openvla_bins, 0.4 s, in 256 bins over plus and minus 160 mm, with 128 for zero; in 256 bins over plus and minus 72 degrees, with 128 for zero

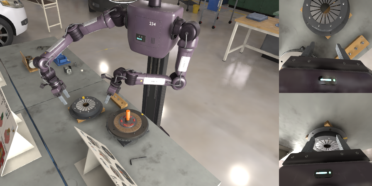R -484 42 1305, 33 77 55, -8 -55 83, 70. L -207 35 1298, -44 72 53, 17 -52 84, 70. Base. Camera 951, 5 -79 -61

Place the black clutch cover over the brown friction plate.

115 141 145 133 133 131 162 111 149 156 137 116 116 162 128 128 128
